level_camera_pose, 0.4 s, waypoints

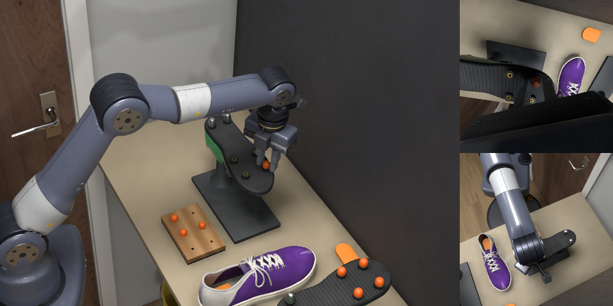R 139 1233 1235, 0 100 0, 83 0 -56, 25. Camera 1442, 3 70 72, 100 -4 0
R535808559500600500583500444025

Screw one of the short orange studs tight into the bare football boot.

R535808559500600500593500538025
